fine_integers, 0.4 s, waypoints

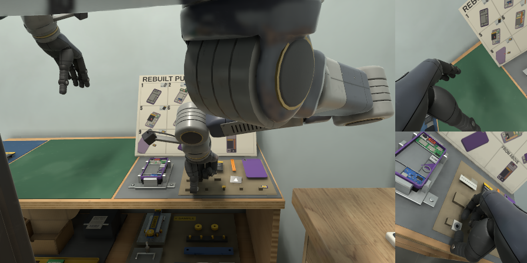R 417 -127 7, -2 0 -100, 100 -9 -2, 12, tips 17 28 106, 18 66 108, 6 44 74, -10 40 66, -21 39 60. L 490 190 271, 0 0 -100, -100 0 0, 96, tips 15 12 123, 21 -106 124, 4 -106 125, -13 -107 122, -28 -104 102. Base. Camera -192 -174 362, 95 6 -31, 5 -100 -3
41714,-12748,658,-23109,-21085,136,1181,1739,2792,10650,1777,6579,10798,636,4368,7413,-981,4017,6626,-2121,3931,5962,48963,18985,27073,22208,-22214,-24,9600,1506,1199,12309,2108,-10570,12422,399,-10624,12529,-1252,-10686,12156,-2814,-10440,10220,0,0,0

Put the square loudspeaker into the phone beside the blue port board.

41706,-12712,-179,-23118,-21083,129,1194,1747,2811,10694,1770,6593,10804,636,4376,7415,-994,3949,6609,-2096,3942,5959,48949,18993,27076,22216,-22222,-34,9600,1506,1199,12309,2108,-10570,12422,399,-10624,12528,-1253,-10686,12156,-2814,-10440,10220,-2,-9,0
